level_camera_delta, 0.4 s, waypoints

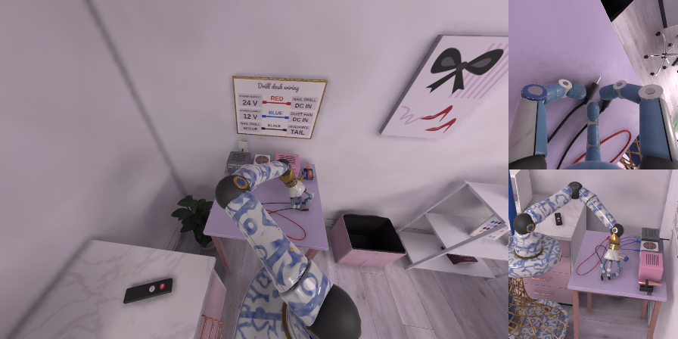R 244 726 478, 49 86 -12, 22 -26 -94, 21, tips 0 -20 132, 16 9 131, -15 9 131. Base. Head 4 46. Camera 743, 0 72 70, 100 0 0

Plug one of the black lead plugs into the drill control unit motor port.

R502509499500500500503t500500501i501501501m497501501 B500500500
